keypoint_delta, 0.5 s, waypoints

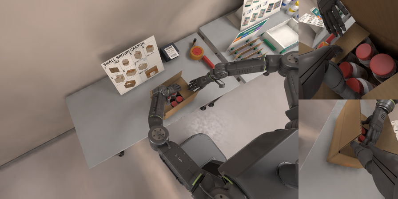R 289 922 388, 18 98 3, -97 18 -14, 24, tips 46 87 62, 22 121 82, 4 127 88, -15 122 82, -34 103 72. L 91 955 353, 1 100 1, -83 1 -56, 81, tips 13 31 89, 18 -110 90, 3 -111 90, -11 -111 87, -26 -105 71. Base. Camera 1061, -7 95 32, 100 8 0

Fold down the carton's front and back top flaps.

R542432497534485486536498499i500500499m500502496r500500500l500500500 L502505501498498498498501497t498499501i500500500m500502502r500500500l500499499 B500500500
